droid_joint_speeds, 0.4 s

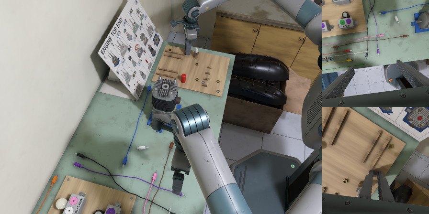R joints 94 50 -108 88 -87 76 15, 653 -374 840, 0 0 -100, 39 -92 0, 15. L joints 115 63 -92 112 -71 105 -129, 505 375 1101, 0 0 -100, 1 -100 0, 128. Torso joints 653. Base. Camera 466 737 1924, 16 -55 -82, -96 -29 0

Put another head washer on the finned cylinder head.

[0.23, -0.08, 0.03, 0.14, 0.13, 0.19, 0.19, 0.90, 0.00, 0.00, 0.00, 0.00, 0.00, 0.00, 0.00, 0.00, -0.002, 0.000, 0.000, 0.000]
